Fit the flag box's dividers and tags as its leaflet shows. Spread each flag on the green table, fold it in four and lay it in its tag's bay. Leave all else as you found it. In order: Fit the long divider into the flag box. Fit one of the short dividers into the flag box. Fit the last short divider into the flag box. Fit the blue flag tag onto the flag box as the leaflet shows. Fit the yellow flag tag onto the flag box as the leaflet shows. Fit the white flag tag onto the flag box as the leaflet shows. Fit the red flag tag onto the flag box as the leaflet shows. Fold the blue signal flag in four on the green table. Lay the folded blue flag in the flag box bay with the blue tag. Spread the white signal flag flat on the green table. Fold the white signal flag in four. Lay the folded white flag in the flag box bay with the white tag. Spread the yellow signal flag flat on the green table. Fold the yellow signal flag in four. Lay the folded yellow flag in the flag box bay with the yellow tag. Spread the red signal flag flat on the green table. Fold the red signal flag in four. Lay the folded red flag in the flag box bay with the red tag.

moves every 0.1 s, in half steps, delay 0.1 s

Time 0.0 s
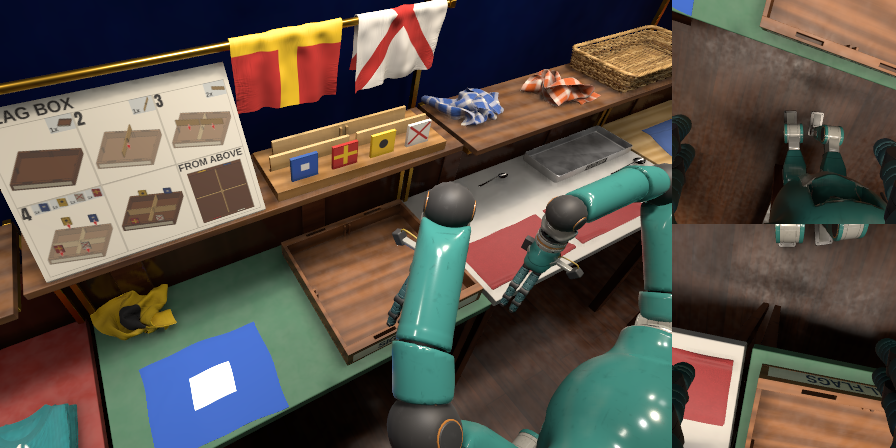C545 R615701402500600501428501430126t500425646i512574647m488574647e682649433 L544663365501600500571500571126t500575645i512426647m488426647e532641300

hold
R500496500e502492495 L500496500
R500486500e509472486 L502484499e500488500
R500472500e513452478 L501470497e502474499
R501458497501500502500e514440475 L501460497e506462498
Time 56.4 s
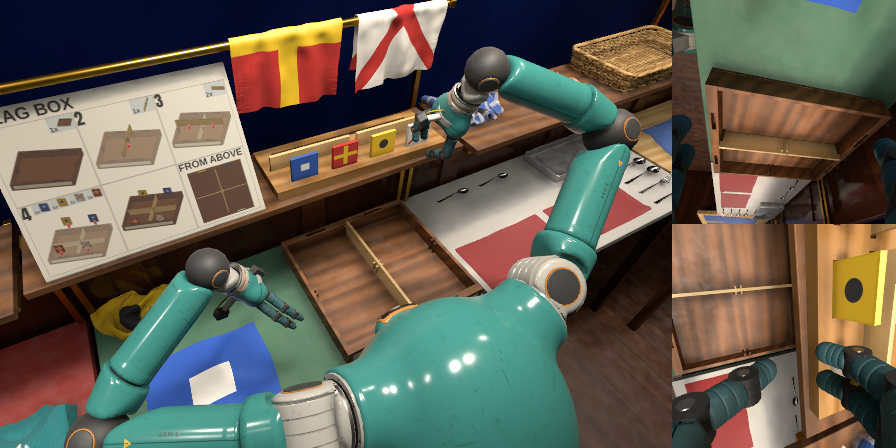C545 R551632448479591536458459581028t500486646i512531647m488531647e631611427 L471693384536586535434497575126t500575645i512426647m488426647e415674305

R468464572
R464478574
R461496577499500498500
R459512576497500497500e446498516
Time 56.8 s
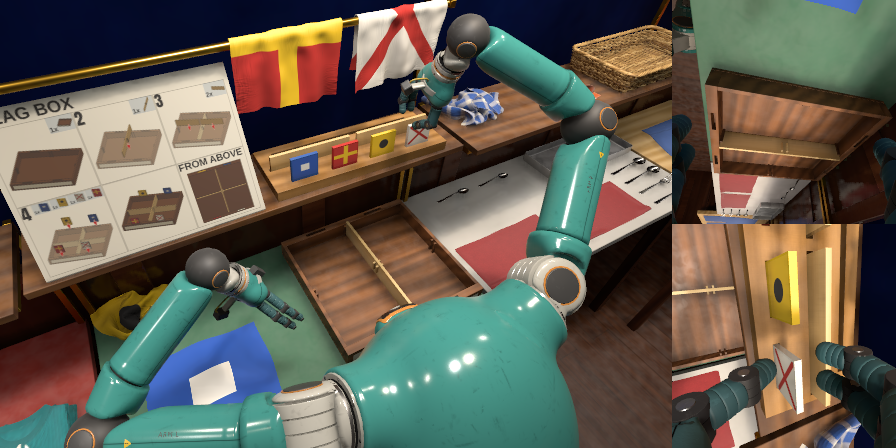C545 R543627463480591535458459581028t500486646i512531647m488531647e620610431 L471692384536586535434497575126t500575645i512426647m488426647e415674305

R463524566495500498500
R469528553497500497500
R480532536
R489532521500500500500
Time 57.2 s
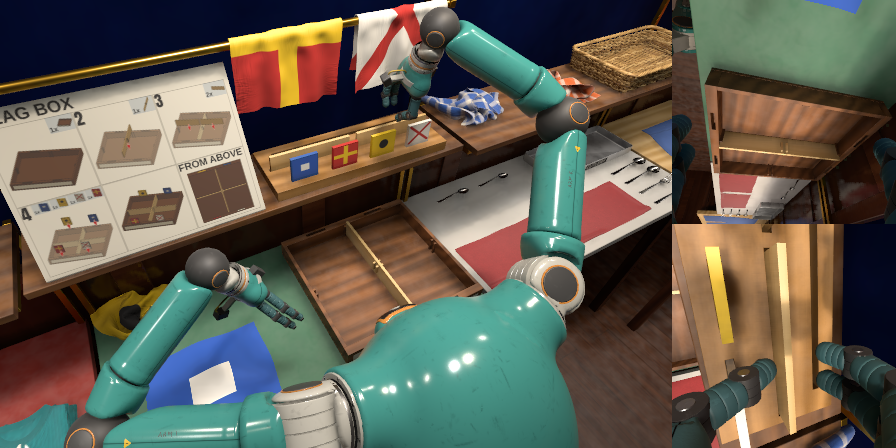C545 R536633475482593532457463583028t500486646i512531647m488531647e611612434 L471692384536586535434497575126t500575645i512426647m488426647e415675305

R495520508
hold
R500500500
hold
hold
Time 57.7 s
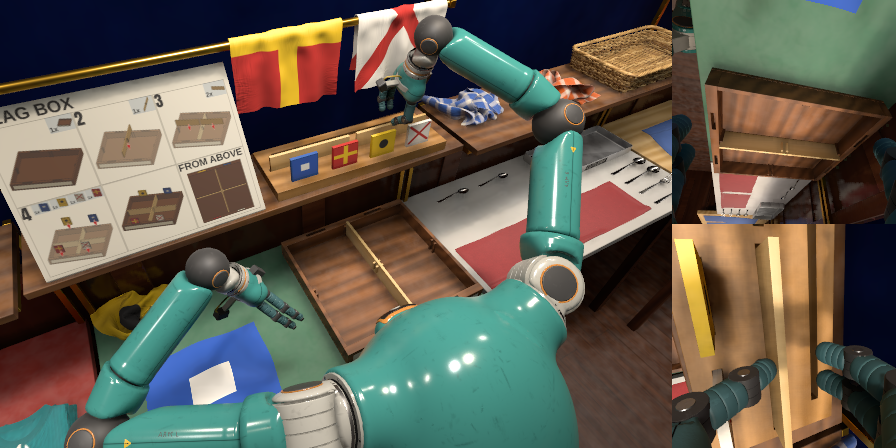C545 R536636476482593532457463582028t500486646i512531647m488531647e611613435 L471693384536586535434497575126t500575645i512426647m488426647e415675305

hold
R500506500
R500512500
R500518500
R500522500
R500524500
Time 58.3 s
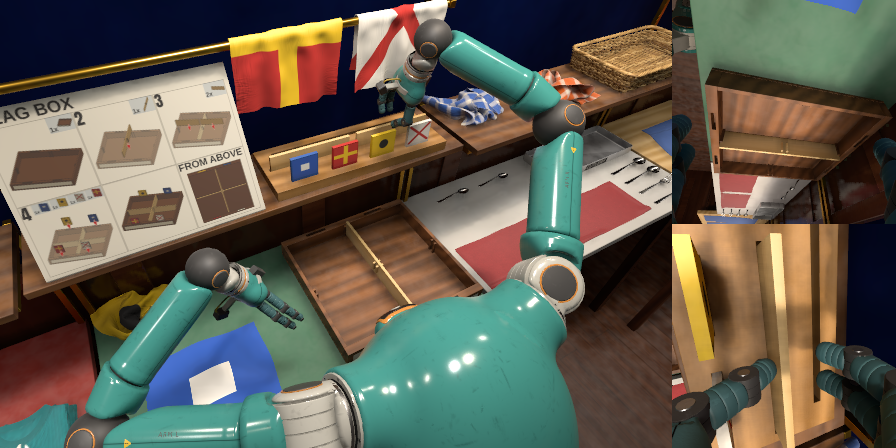C545 R536639476482593532457463582028t500486646i512531647m488531647e612614436 L471693384536586535434497575126t500575645i512426647m488426647e415675305

R500522500
R500522500
R500524500500498500500
R500520500
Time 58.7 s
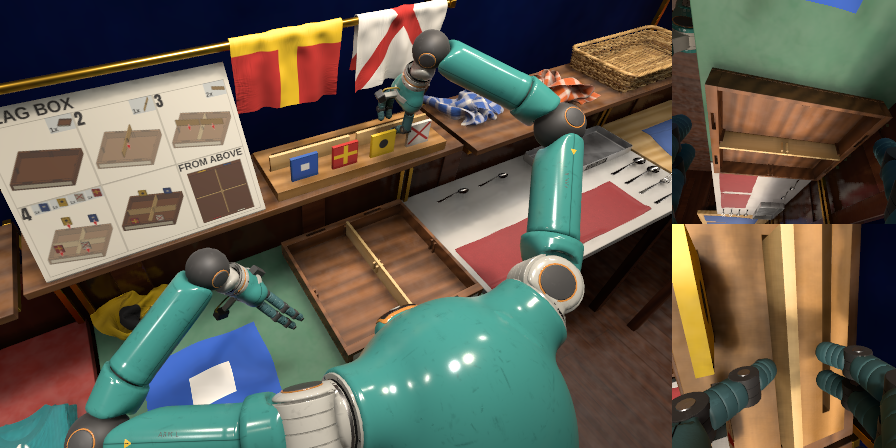C545 R536643476481593532457463582028t500486646i512531647m488531647e614616437 L471693384536586535434497575126t500575645i512426647m488426647e415675305

R500512500
R500506500
hold
hold
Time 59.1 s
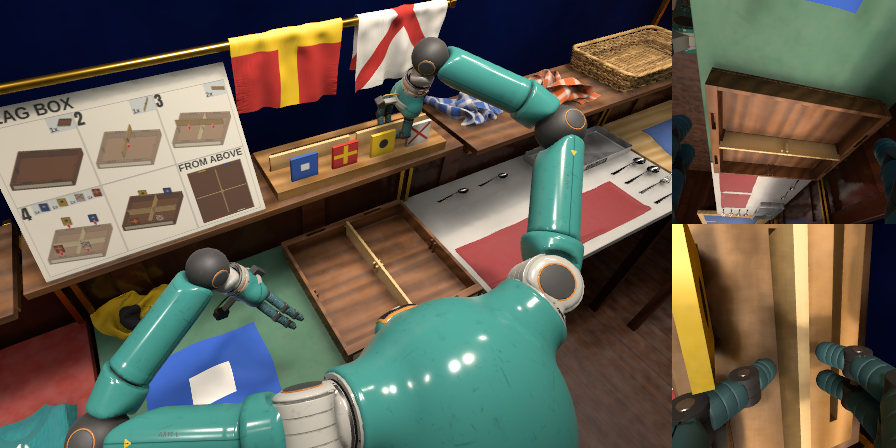C545 R536646476481593532456463582028t500486646i512531647m488531647e614617437 L471693384536586535434497575126t500575645i512426647m488426647e415675305

hold
Rt500520490i500489501m500488500
Rt500522489i500483496m500482496
Rt500517491i500482496m500482496
Rt500509495i500482494m500482494
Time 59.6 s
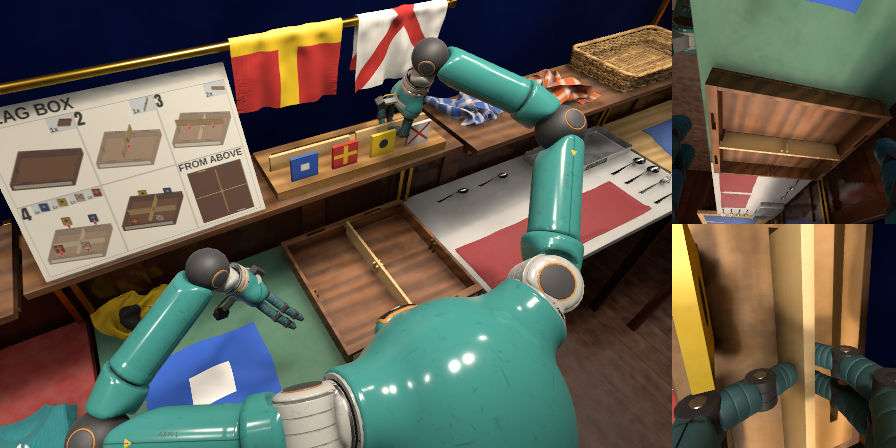C545 R536646476481593532456463582002t500502639i512521646m488521646e614617437 L471693384536586535434497575126t500575645i512426647m488426647e415675305

Rt500510494i500482493m500482493
Rt500511494i500482493m500482493
Ri500483493m500483493
hold
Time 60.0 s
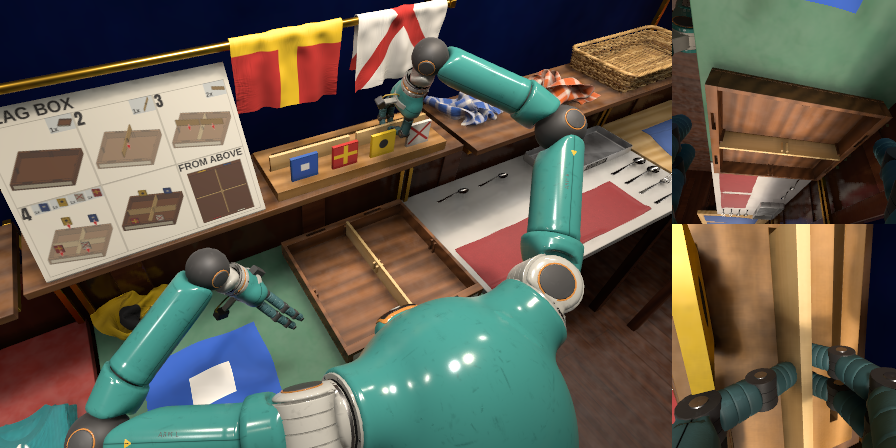C545 R536646476481593532456463582001t500501639i512519646m488519646e614617437 L471693384536586535434497575126t500575645i512426647m488426647e415675305

hold
R500484500
R500466500e493484492
R501450497e489474487
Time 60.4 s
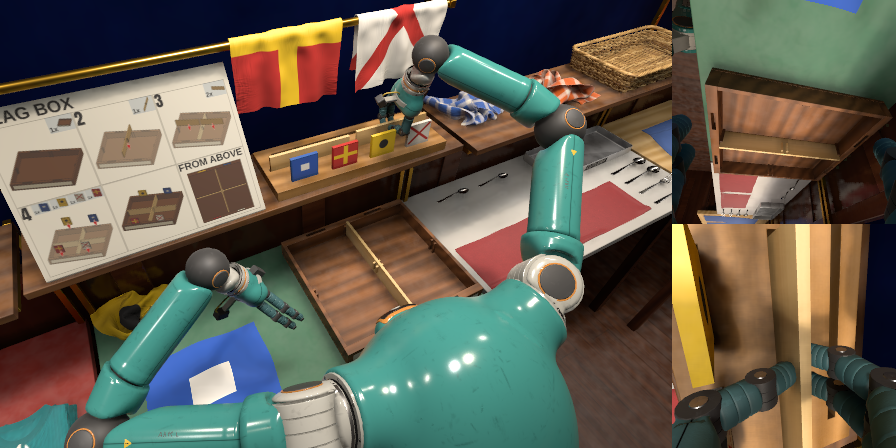C545 R536642476481593532456463582001t500501639i512519646m488519646e614615436 L471693384536586535434497575126t500575645i512426647m488426647e415675305

R502442495
R505436492
R509438486
R515444473
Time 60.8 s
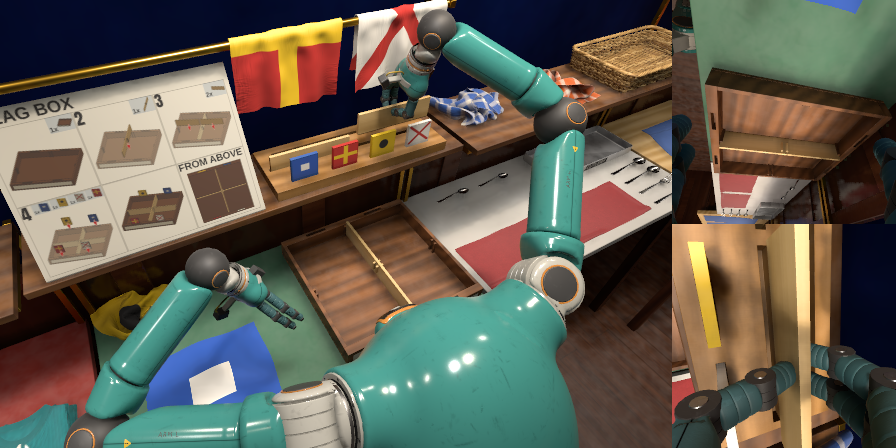C545 R537630475481593532457463582001t500500640i512519646m488519646e611610434 L471693384536586535434497575126t500575645i512426647m488426647e415675305

R522454462
R531472452503500501500
R535486446
R539496444505500502500
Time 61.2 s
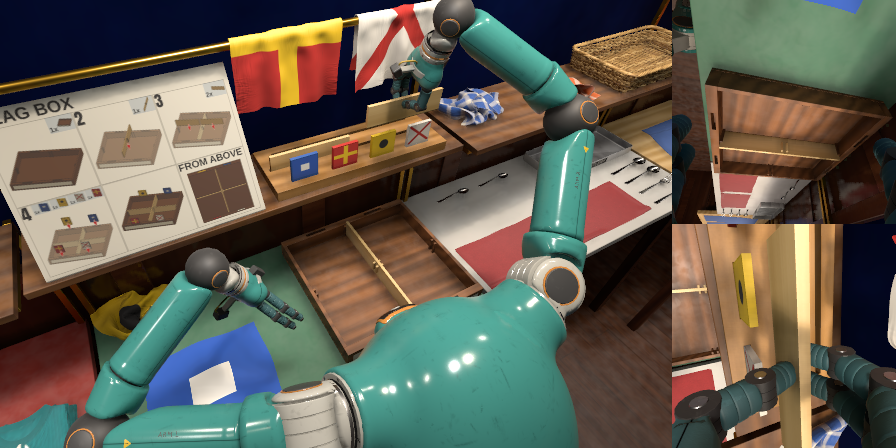C545 R544623463480592534457461581001t500500640i512519646m488519646e616608431 L471693384536586535434497575126t500575645i512426647m488426647e415675305

R539502444506500504500e557504482
R537512445505500502500e555504481
R534520450
R531536458
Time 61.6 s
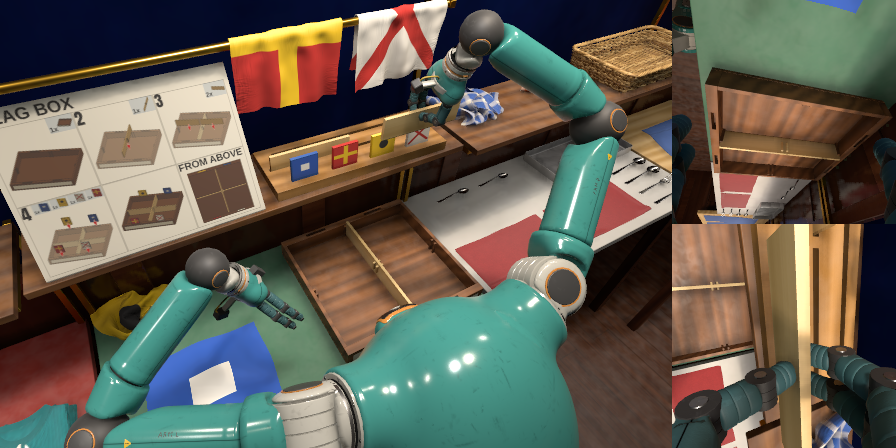C545 R551625453479590538458457580001t500500640i512519646m488519646e628610427 L471692383536586535434497575126t500575645i512426647m488426647e415674305

R529548465495500498500
R528554468494500496500
R526554466494498496500
R522554468495498498500
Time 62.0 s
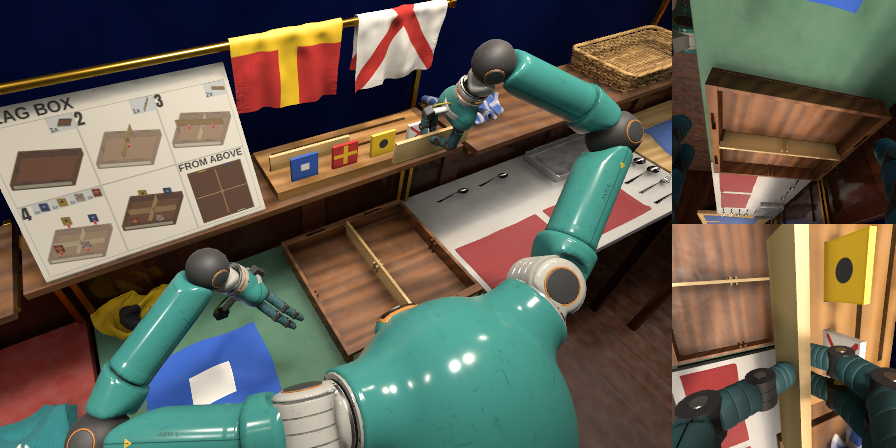C545 R557636446481592535456460581001t500500640i512519646m488519646e636614426 L471693384536586535434497575126t500575645i512426647m488426647e415675305

R522556474495500498500
R517560483
R510564492497500499500
R506568498
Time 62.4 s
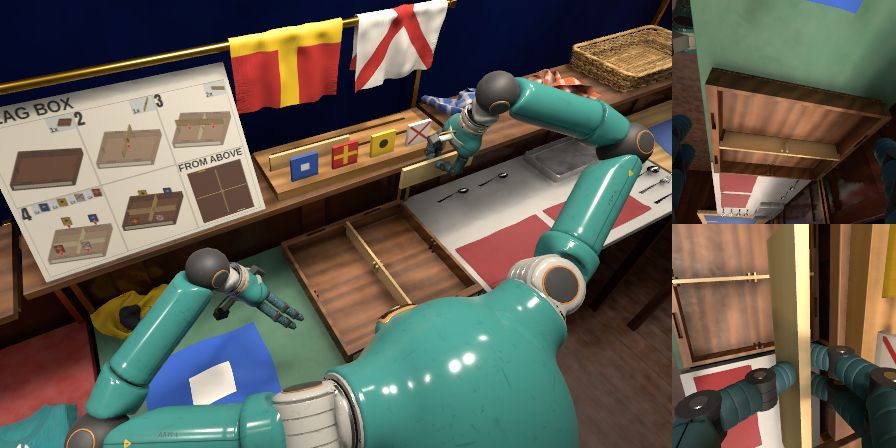C545 R561649442481593533456463582001t500500640i512519646m488519646e642619424 L471693384536586535434497575126t500575645i512426647m488426647e415675305

R504568500
R504568500
R504568500500498500500
R506568500
